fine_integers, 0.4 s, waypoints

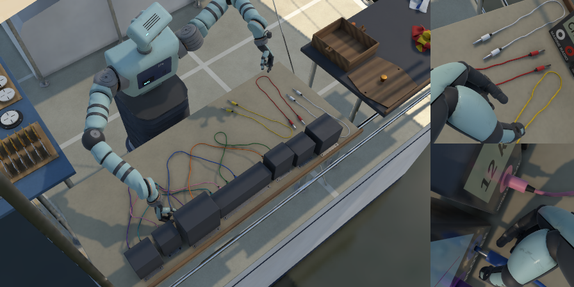R 719 -298 46, 51 68 -53, 5 -64 -77, 18, tips 13 18 105, 13 61 105, 6 36 62. L 437 418 220, 56 -66 -50, -18 -68 71, 18, tips 13 -18 104, 13 -61 105, 5 -36 63. Base. Camera 1371 -521 1628, -45 30 -84, 60 80 -3
71857,-29819,4567,-21880,2306,-6223,1830,1252,1758,10465,1277,6081,10508,562,3615,6208,43715,41849,22048,21904,982,7788,1791,1251,-1809,10421,1277,-6074,10500,546,-3647,6255,0,0,0

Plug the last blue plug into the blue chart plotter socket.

68222,-31073,5538,-21233,4096,-8726,1888,1239,1713,10434,1290,6070,10493,560,3621,6180,43689,41843,22057,21896,988,7784,1783,1247,-1820,10422,1270,-6039,10495,550,-3668,6283,-21,1,-2
